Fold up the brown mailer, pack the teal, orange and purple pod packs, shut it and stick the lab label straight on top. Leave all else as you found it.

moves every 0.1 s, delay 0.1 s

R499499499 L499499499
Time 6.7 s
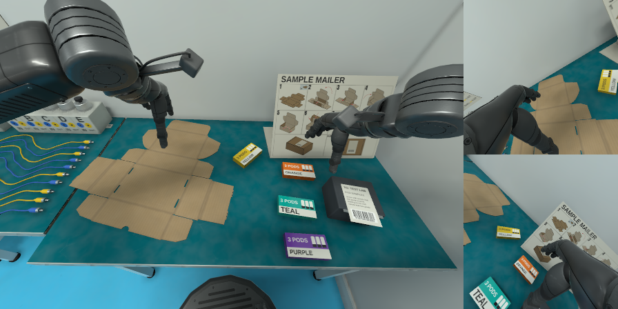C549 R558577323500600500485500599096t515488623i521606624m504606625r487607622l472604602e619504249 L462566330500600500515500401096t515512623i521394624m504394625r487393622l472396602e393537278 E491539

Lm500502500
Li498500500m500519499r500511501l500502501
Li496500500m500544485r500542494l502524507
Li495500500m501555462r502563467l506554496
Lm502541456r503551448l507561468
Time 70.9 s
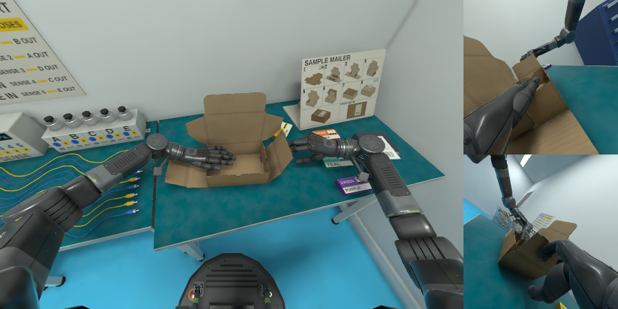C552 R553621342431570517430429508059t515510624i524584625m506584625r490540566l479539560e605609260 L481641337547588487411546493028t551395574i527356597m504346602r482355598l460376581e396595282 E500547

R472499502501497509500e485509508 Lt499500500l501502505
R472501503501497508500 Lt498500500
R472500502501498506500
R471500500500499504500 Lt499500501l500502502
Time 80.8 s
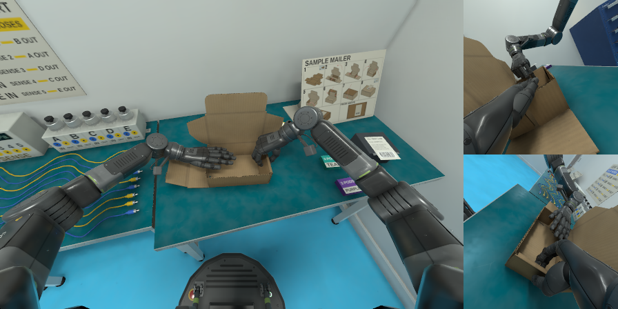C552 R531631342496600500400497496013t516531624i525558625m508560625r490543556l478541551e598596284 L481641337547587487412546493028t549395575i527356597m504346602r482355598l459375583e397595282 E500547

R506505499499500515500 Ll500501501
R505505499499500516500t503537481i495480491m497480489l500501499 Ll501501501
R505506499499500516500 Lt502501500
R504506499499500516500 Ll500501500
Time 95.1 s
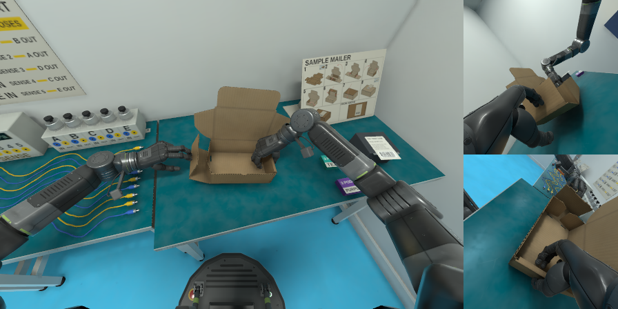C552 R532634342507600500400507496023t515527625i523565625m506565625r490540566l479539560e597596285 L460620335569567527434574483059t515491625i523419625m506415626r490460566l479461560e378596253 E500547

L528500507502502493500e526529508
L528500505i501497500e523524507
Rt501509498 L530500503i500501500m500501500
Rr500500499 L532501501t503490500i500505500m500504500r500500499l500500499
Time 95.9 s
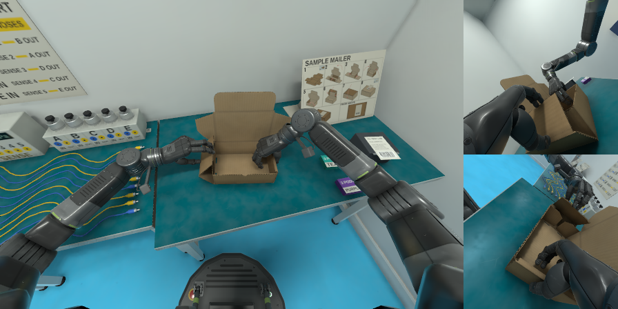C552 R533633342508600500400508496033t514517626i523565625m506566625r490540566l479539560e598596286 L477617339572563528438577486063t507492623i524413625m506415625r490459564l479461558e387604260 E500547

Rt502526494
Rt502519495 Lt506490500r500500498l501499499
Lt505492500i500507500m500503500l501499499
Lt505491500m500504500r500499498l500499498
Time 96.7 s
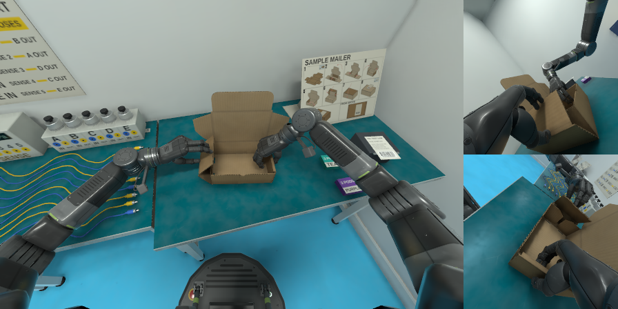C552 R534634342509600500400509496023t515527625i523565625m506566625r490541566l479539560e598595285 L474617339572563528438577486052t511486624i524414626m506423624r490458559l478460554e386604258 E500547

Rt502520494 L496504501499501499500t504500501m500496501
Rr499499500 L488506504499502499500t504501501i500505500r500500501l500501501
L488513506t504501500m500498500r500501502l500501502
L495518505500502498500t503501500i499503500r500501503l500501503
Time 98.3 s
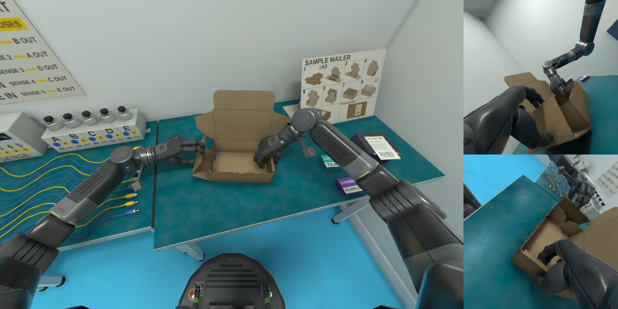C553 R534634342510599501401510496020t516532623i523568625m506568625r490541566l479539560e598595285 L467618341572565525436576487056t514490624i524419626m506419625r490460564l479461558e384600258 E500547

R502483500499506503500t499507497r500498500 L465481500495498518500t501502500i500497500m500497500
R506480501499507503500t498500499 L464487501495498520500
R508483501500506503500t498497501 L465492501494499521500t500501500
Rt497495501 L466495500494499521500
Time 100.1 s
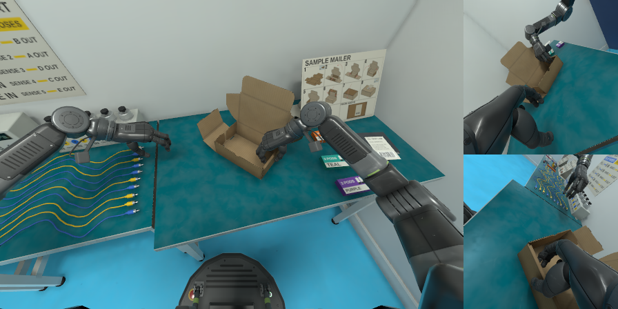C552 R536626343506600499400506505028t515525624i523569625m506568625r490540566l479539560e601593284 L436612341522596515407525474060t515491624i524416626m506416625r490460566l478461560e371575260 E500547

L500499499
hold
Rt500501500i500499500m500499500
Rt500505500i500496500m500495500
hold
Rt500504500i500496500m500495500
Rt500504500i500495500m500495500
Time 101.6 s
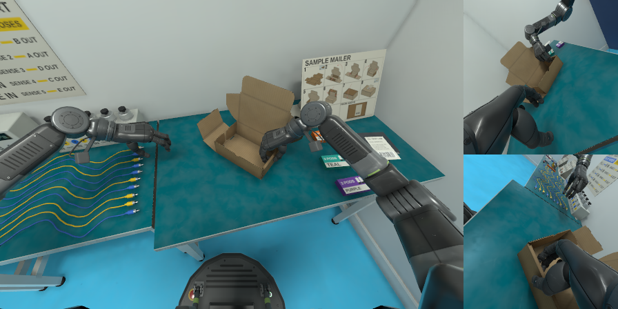C552 R536626343506600499400506505014t515529624i524564626m506552626r490540566l479539560e601593284 L436612341522596515407525474060t515491624i524416626m506416625r490460566l478461560e371575260 E500547

Rt500508498
Rt500506499r500500497l501500497
Rt500506499i499495499r500500497l501501498
Rt500508498i499494498m500498499l501501498
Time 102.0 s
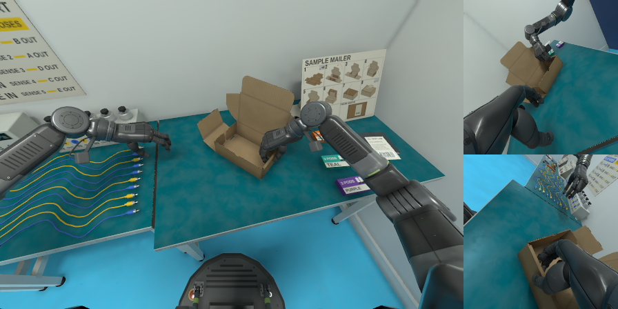C552 R536626343506600499400506505011t516532624i524563626m506552624r490540563l479539557e601593284 L436612341522596515407525474060t515491624i524416626m506416625r490460566l478461560e371575260 E500547

Rt500509497r500500497l500500498
Rt500511497i499493498m499497499r500500497l500500498
R501501500500500501500t500512496i499493498l500500498
R501502500500500502500r500501498l500501498
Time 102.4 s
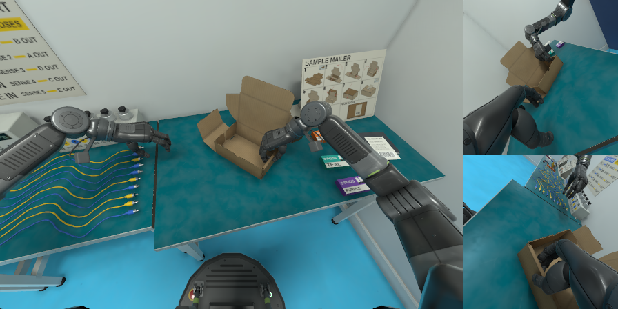C552 R536627343505600499400505505010t516533624i524563625m506552624r490540559l479540554e601593284 L436612341522596515407525474060t515491624i524416626m506416625r490460566l478461560e371575260 E500547

R502504499501500503500t500513496i499491497m500496498r500501498l500501498
R502505499501500503500
R503507499500500503500m500496499r499501499l500501499
R503508500500500503500
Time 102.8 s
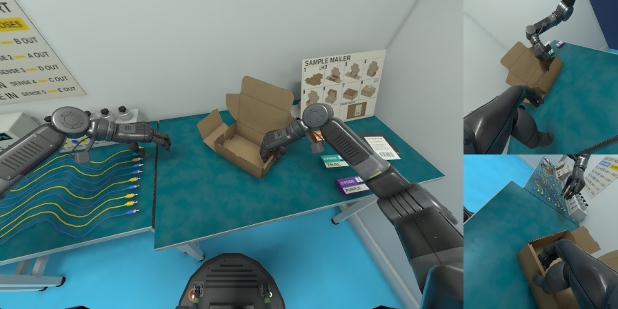C552 R536627343501600500400501505008t517533624i524562625m506550623r490541557l478541552e602594283 L436612341522596515407525474060t515491624i524416626m506416625r490460566l478461560e371575261 E500547

hold
R503506499t497511497m500498499r500502499
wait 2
R501502499t496514495i499491498m500496498
R500499500499499500500t498525490i498486496m499491495r500500501
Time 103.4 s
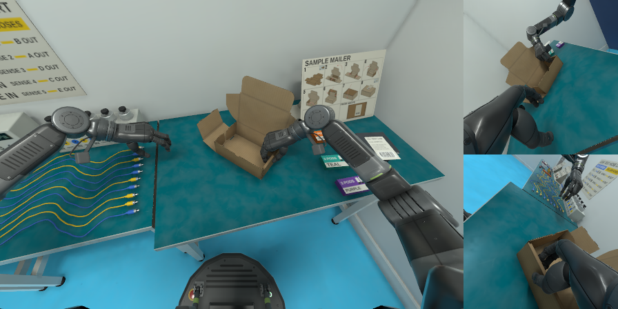C552 R537628343499600501400499506007t518534624i524562625m506551624r490543556l478542551e602595282 L436613341522596515407525474060t515491624i524416626m506416625r490460566l478461560e371575261 E500547

R500499500500496500500t499530486i497483494m499488493
R499499499500492500500t498531485i497482493m499488493r500500499
R499499499500488500500m500488493r500500499
R498499499500486500500i498481493
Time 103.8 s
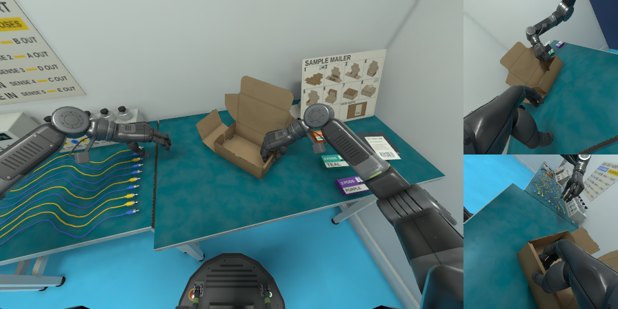C552 R536628343499600500400499499005t518536623i522561625m505550623r490543556l478542551e600594284 L436612341522596515407525474060t515491624i524416626m506416625r490460566l478461560e371575260 E500547

R498500498500484500500t497530486
R498500498500483500500
R499500498500482500500
R498500498501482500500
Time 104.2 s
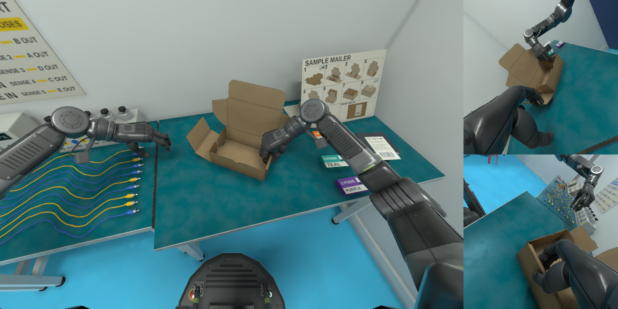C552 R535628343499600500402499478005t517535623i522560625m505550624r490543556l478542551e596593288 L436612341522596515407525474060t515491624i524416626m506416625r490460566l478461560e371575260 E500547

R499500498501482499500
R499500498500482499500t497530486i499483493
R499500499500483499500
R499500499500485500500
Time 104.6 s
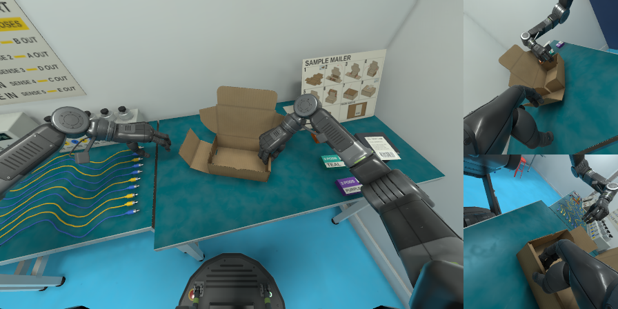C552 R535628343499600500410499456005t517535624i523560625m505550624r490543556l478542551e592591292 L436612341522596515407525474060t515491624i524416626m506416625r490460566l478461560e371575260 E500547

R499499499500487500500
R499499498500490500500
R500500499500494500500t496531485m500487492
hold
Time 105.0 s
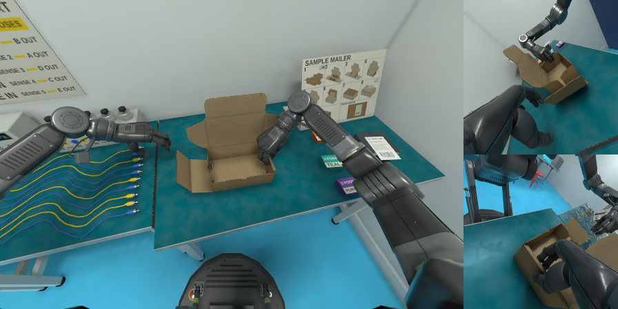C552 R534627342499600500418499442005t516535624i525559625m505551624r490543556l478542551e589590294 L436612341522596515407525474060t515491624i524416626m506416625r490460566l478461560e371575260 E500547

R501499499500499500500
hold
hold
R499499498501503500500
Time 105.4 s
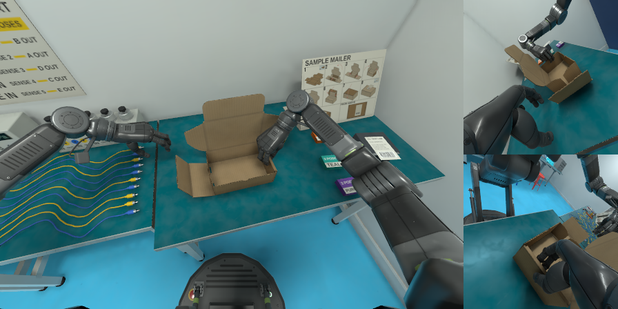C552 R534627342499600500419499441005t515535624i525559625m505551624r490543556l478542551e589590294 L436612341522596515407525474060t515491624i524416626m506416625r490460566l478461560e371575260 E500547

R498499497501506500500
R497500496500509500500
R497500496500509500500
R497499496500509500500t499530486i496486494m500484491
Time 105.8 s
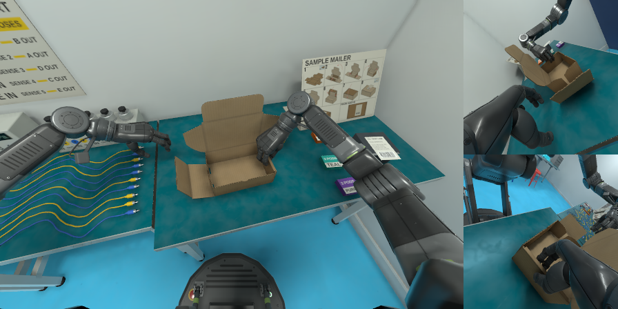C552 R533628342500600500414500449004t514535623i525558625m505552624r490543556l478542551e591591292 L436612341522596515407525474060t515491624i524416626m506416625r490460566l478461560e371575260 E500547

R497499496500508500500
hold
hold
Ri499489495
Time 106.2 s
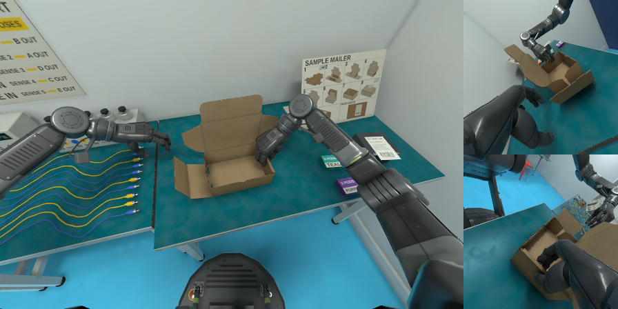C552 R532627341500600500410500456004t513535623i523556624m505552625r490543556l478542551e592592291 L436612341522596515407525474060t515491624i524416626m506416625r490460566l478461560e371575260 E500547

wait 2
Rt500516494i499494498m500491495
Rt499500500i499500500m500499500
Rt500499500i499501500m500501500
Rt500499500i499502500m500502500
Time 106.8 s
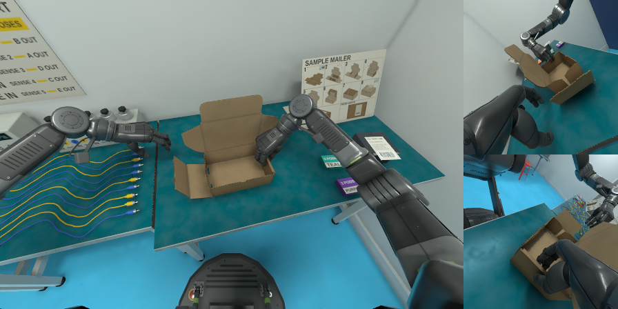C552 R532627341500600500410500456007t514533624i523557624m505553625r490543556l478542551e592592291 L436612341522596515407525474060t515491624i524416626m506416625r490460566l478461560e371575260 E500547

Rt500499500i500502500m500502500
Rt500498499i500503500m500503500
Rt500493500i501508501m500513500r500499502l500499501
Rt501494500m501512500r500498506l501498505
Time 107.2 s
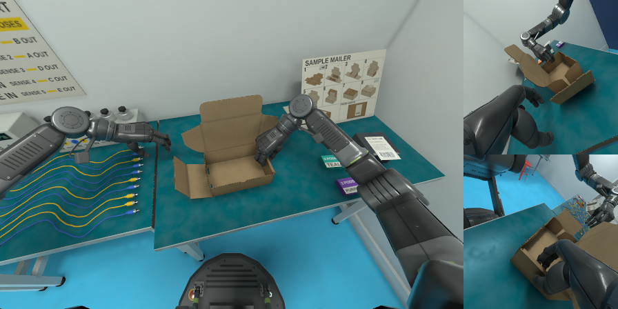C552 R532628341500600500410500456015t514530624i523562624m505558625r490543556l478541551e592592291 L436612341522596515407525474060t515491624i524416626m506416625r490460566l478461560e371575260 E500547

Rt501497501i501504501r500499505l500499504
Ri500501500l500499503
Rr500498503l500500502 L501500494
Ri500501500r500498504 L502501485501498498500
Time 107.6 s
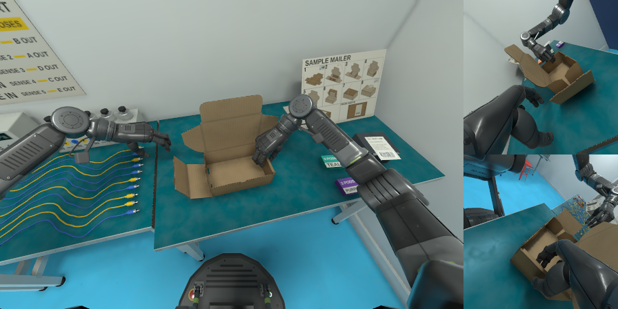C552 R532628341500600500410500456025t515527624i523566625m506567625r490541562l478540556e592592291 L436613340522596515407525474060t515491624i524416626m506416625r490460566l478461560e371575260 E500547

R501499499500502500500l501500502 L503503478502496497500
R501498499500505499500r500500502 L503504474502495496500
R501497500501508498500r500501501l500500502 L503504474502495496500
R501497501501509498500r500501501 L503504475501495496500
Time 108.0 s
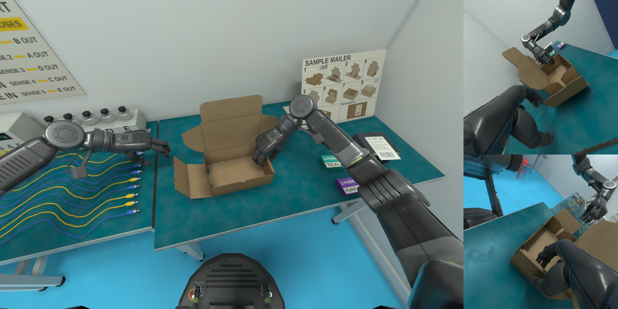C552 R532627341501600500408501461025t515527625i524567625m506567625r490540565l479540558e593592291 L437614332525595519410530469060t515491624i524416626m506416625r490460566l478461560e367571250 E500547

R501497501501509498500 L503504475501495496500
R501498501501509498500l501499501 L503505476501495496500
R500498501501509498500 L503507476502496496500
R500498501501509498500 L504511477502496496500
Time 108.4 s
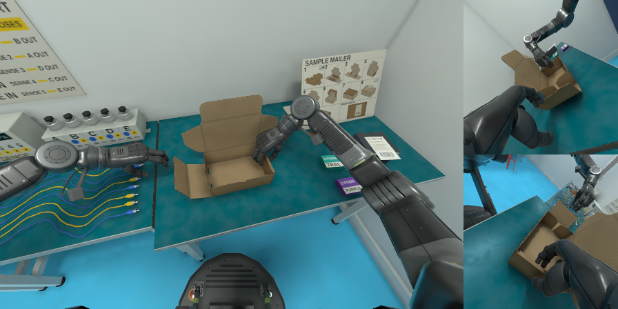C552 R532627342504600501404504473025t515527624i524567625m506567625r490540566l479539560e594593289 L438617323529593522414535464060t515491624i524416626m506416625r490460566l478461560e363564241 E500547

R501501500501507498500 L505514481502495497500
R501509500 L507518486501495497500
R502516499 L507520491501495496500
R501519500 L507523495502496496500
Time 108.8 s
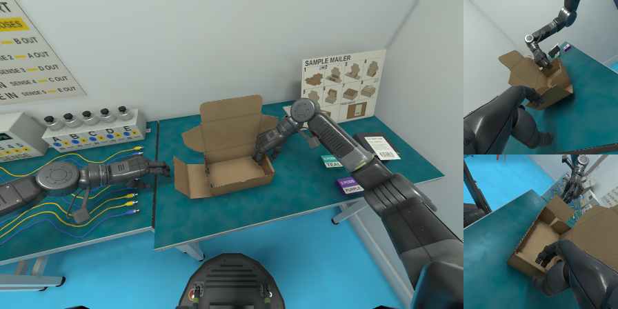C552 R532630342506600501402506479025t515527625i524567625m506567625r490540566l479539560e595594288 L440623317532591526418540459060t515491624i524416626m506416625r490460566l478461560e363562238 E500547

R501515500 L506523497502495496500
L507524499502495497500
L506519500501496497500
hold
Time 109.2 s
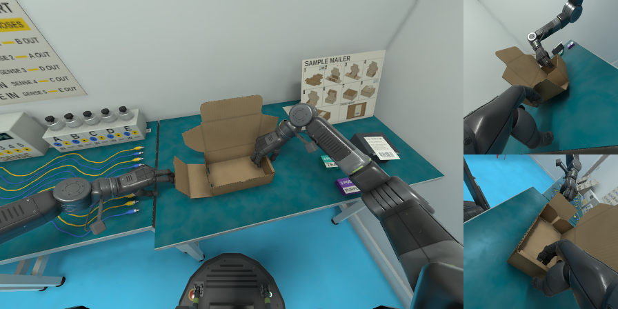C552 R532632343505600503402506479025t515527625i524567625m506567625r490540562l479539560e595595288 L443632317535589530423546455060t515491624i524416626m506416625r490460566l478461560e364569238 E500547

L502502501
hold
Rr499500505
hold
Rr500500506
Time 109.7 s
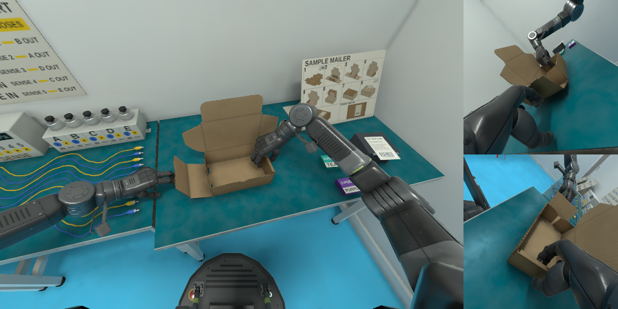C552 R532632343505600504402506479025t515527625i524567625m506567625r490540562l479539560e595595288 L443633317535589530423546455060t515491624i524416626m506416625r490460566l478461560e364569238 E500547

L501499502
Rr500500507 L501499503
Rr500500507
Rr500500508
Rr500500509
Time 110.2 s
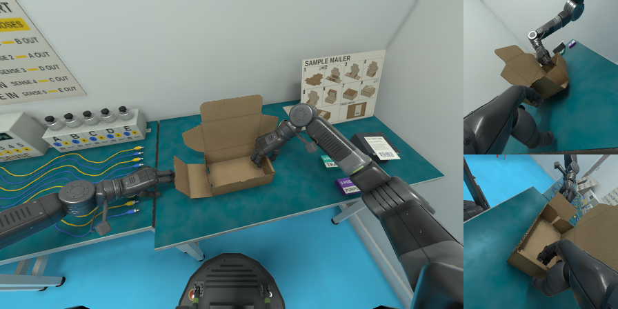C552 R532631343505600504402506479025t515527625i524567625m506567625r490540563l479539560e595595288 L443633318535589530423546455060t515491624i524416626m506416625r490460566l478461560e364570238 E500547

hold
Rr499501509 L503499501
Rr499502508 L511499503501501499500
Rr499502508 L521499506502501497500e504512510
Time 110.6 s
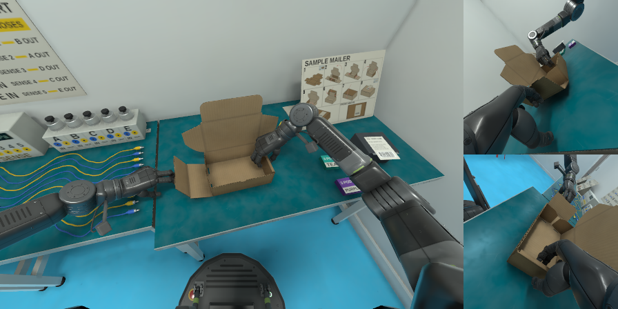C552 R532631343505600504402506479025t515527625i524567625m506567625r490539565l479539560e595595288 L444633318536588530423546456060t515491624i524416626m506416625r490460566l478461560e364570239 E500547

L525496508503503493500
Rr500502508 L525492509505504489500
Rr500503508 L522490508506505487500e513539493
L522488508507504486500e517544491
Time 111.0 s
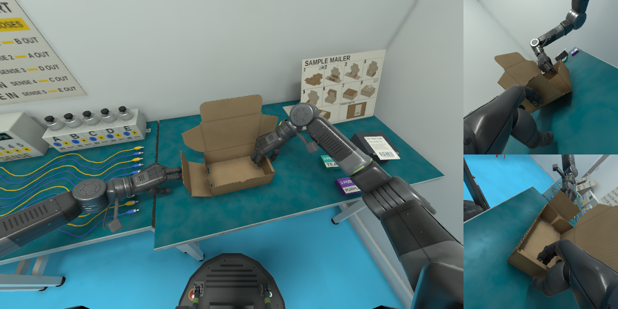C552 R532631343505600504402506479025t515527625i524567625m506567625r490539566l479539560e595595288 L454630321548581534428558463059t515491624i523416626m506416625r490460566l478461560e368581240 E500547

Re500499502 L522489508507504487500e521546492
L524490509507505487500e525547494
L525493510507505487500i501498500e530547498
L525496510506504487500e531543501
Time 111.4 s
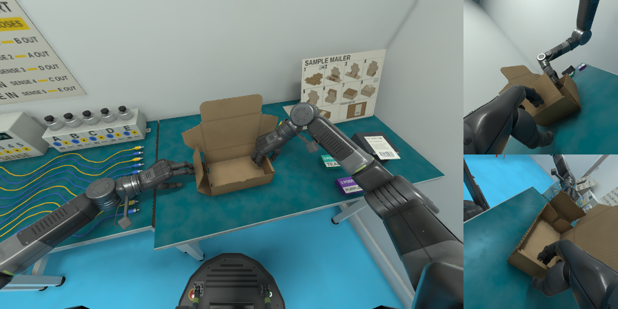C552 R532631343505600504402505479025t515527625i524567625m506567625r490540566l479539560e596594288 L463626324564567537438574473059t515491624i523417626m506416625r490460566l478461560e377599237 E500547

L518499507504503491500i501497500
hold
hold
L500500501
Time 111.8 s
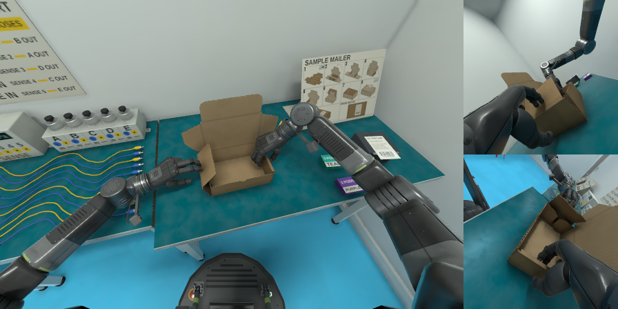C552 R532631343505600504402505479025t515527625i524567625m506567625r490540566l479539560e596594288 L467625325570560538444579478060t515491624i524415626m506416625r490460566l478461560e382606238 E500547

Rr500502507
hold
Li499499499
Rr499502506 L500502502
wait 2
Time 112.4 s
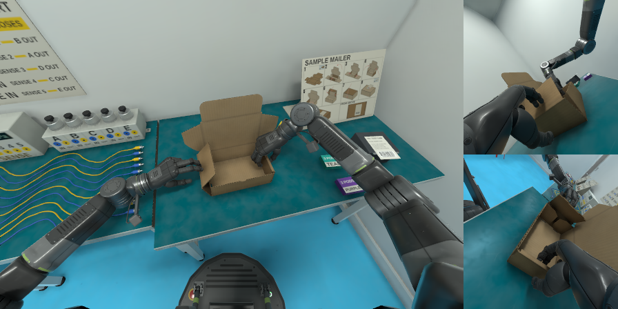C552 R532631343505600504402505479025t515527625i524567625m506567625r490540566l479539560e596594288 L467625325570561538443579478060t515491624i523414625m506416625r490460566l478461560e382606238 E500547

Li500501501
hold
Rr500501507
Li500501500
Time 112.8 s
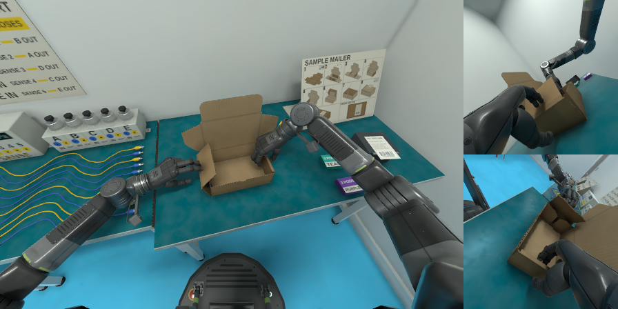C552 R532631343505600504402505479025t515527625i524567625m506567625r490540565l479539560e596594288 L467625325570561538444579478060t515491624i524415625m506416625r490460566l478461560e382606238 E500547

Li500502500
L505498503
L512495507
L519492510
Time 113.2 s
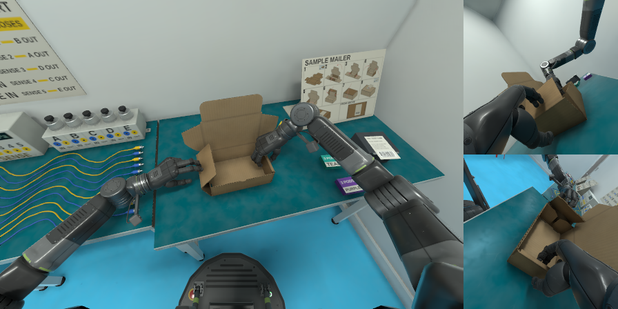C552 R532631343505600504402505479025t515527625i524567625m506567625r490540566l479539560e596594288 L468625326570561538443579477059t515491624i524416625m506416625r490460566l478461560e383606239 E500547

L522491511
L523491510
Rr499500506 L524492508
L519494506i500499500
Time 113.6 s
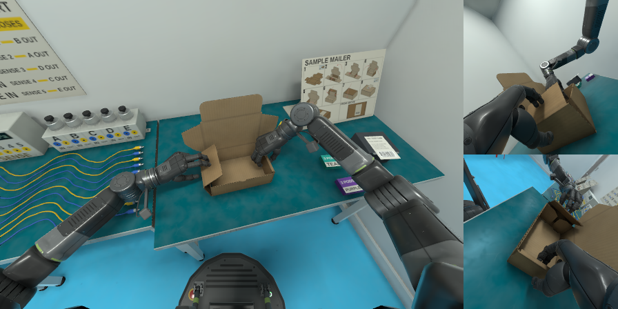C552 R532631343505600504402505479025t515527625i524567625m506567625r490540566l479539560e596594288 L476621329570561538443579477059t515491624i524417625m506416625r490460566l478461560e385607246 E500547

hold
L504499502t501499500
Rr500501507 Lt501498500
hold
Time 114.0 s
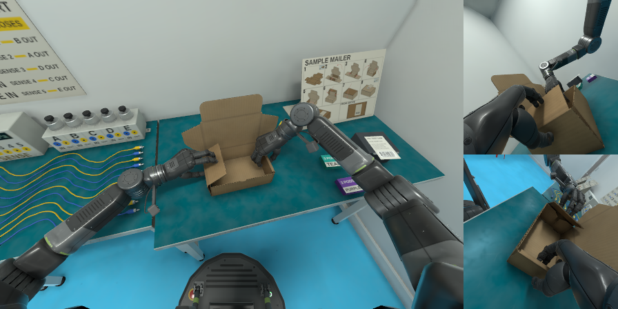C552 R532631343505600504402505479025t515527625i524567625m506567625r490539565l479539560e596594288 L480620330570561538443579477061t515492624i524416625m506416625r490460566l478461560e386607248 E500547

hold
Lt501497500
L501501501499501503500t500499500i500506500m500506500
L502502501497503507500i500511500m500511500
